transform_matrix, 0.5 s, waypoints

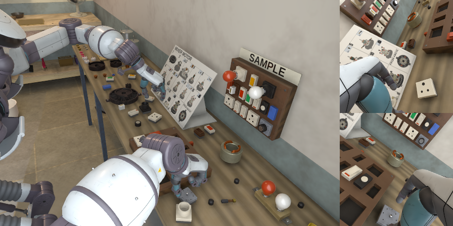R 626 -460 63, 0 1 -100, 99 12 0, 35, tips 21 20 153, 21 96 155, 9 54 93. L 734 67 101, 15 18 -97, -78 62 0, 34, tips 21 -20 154, 21 -96 155, 9 -54 93. Camera 314 -902 686, 39 74 -54, 90 -44 4
right matrix: -0.117 0.993 0.000 0.626 0.993 0.117 0.012 -0.460 0.012 0.001 -1.000 0.063; gripper: 0.035; thumb: 0.021 0.020 0.153; index: 0.021 0.096 0.155; middle: 0.009 0.054 0.093
left matrix: -0.605 -0.782 0.148 0.734 -0.761 0.623 0.181 0.067 -0.234 -0.003 -0.972 0.101; gripper: 0.034; thumb: 0.021 -0.020 0.154; index: 0.021 -0.096 0.155; middle: 0.009 -0.054 0.093

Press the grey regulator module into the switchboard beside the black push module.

right matrix: -0.117 0.993 -0.001 0.625 0.993 0.117 0.012 -0.459 0.012 0.001 -1.000 0.031; gripper: 0.025; thumb: 0.021 0.027 0.153; index: 0.022 0.090 0.155
left gripper: 0.035; middle: 0.009 -0.054 0.092
